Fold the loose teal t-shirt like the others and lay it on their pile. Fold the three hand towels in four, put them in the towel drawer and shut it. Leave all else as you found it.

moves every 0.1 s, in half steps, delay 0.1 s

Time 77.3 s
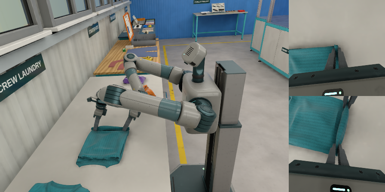C526 R451701533450586493500508600009e467607612 L401701538465593492501509600009e458605472

R501504492 L499506490
hold
L502504494
hold
R502502498 L502506496
hold
R502504498
hold
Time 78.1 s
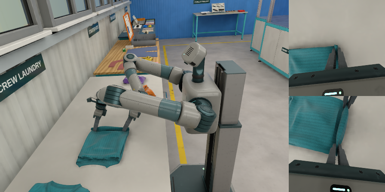C526 R451701532450586493500508600009e466607611 L401701537465593492501509600009e458605471

R502504498
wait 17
R502486496502500498500 L502486494
R502468494504500500500 L501468490502500498500
R501452492506502500500 L499450488504500498500
R501442492506502500500 L499440490506502500500
R501436492506502500500 L502434494506502500500
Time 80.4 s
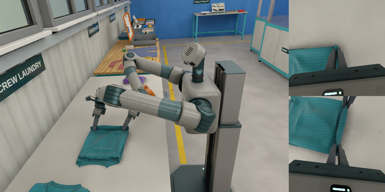C526 R451695531450587495501506600008e467602610 L400696535466594494501507600008e459602468

R502434494506502500500e519444489 L500432496506502500500e509472479
R500430496 L500428500506502500500e511470483
R498426500504502502500 L498424502508502499500e511470485
R498420504 L499418508508502499500e511472489
R497416508500500502500 L495414516508502499500e510476495
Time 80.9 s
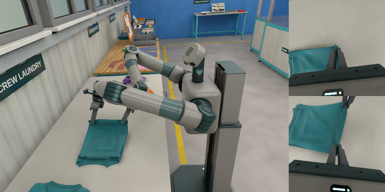C526 R450681531450587498502503600008e472590609 L400681535466594499503502600008e461595464

R495412512 L496412526508504499500e510476505
R491410517 L492410533508504499500e509480513
R490408521498498502500 L493410539508504499500e510480521
R490410523 L489410543510504501500e508484527
R488412525496502502500 L489412545510506501500e508486529
